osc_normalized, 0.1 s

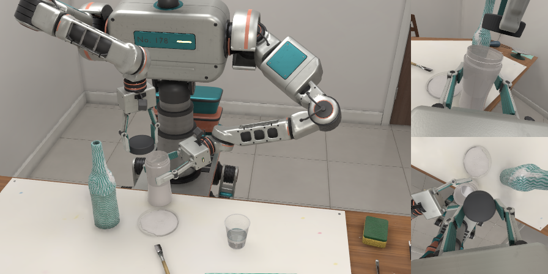R 480 -2 223, 1 1 -100, 65 -76 0, 79. L 480 35 110, 67 -72 -14, -73 -68 0, 70. Camera 1717 409 1030, -84 -14 -52, -17 99 -1

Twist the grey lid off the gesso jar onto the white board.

[0.022, -0.139, -0.018, -0.002, 0.001, -0.037, 0.04, 0.001, 0.030, 0.038, 0.000, 0.000, 0.000, 0.16]
